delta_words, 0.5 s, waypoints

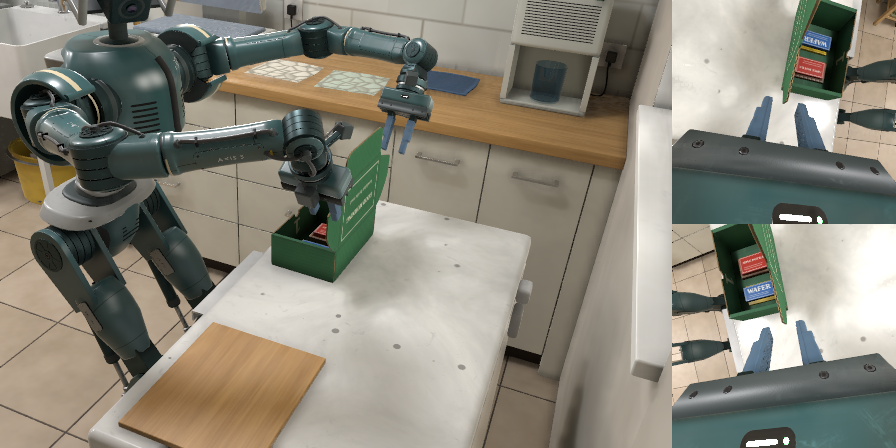R 9 546 996, 19 86 48, 91 4 -42, 32. L 156 554 1315, -24 84 -49, -91 -2 41, 31. Base. Camera 748, 3 50 87, 100 -5 0

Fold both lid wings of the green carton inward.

R right 10 down 38 away 25 tipaway 0 close 32 L left 12 down 36 near 19 tipaway 0 close 31 B500500500
